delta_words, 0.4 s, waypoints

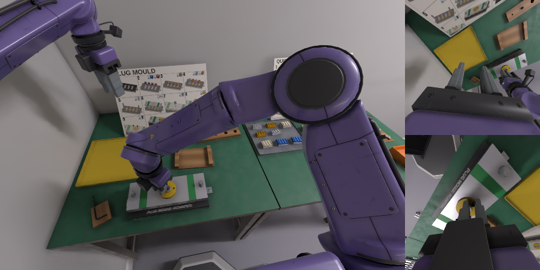R -139 509 225, 0 100 0, -86 0 52, 16. L -269 275 432, 0 100 1, 86 0 -51, 38. Base. Camera 597, 0 74 67, 100 0 0

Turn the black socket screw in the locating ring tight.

R right 0 ccw 58 L right 0 B500500500
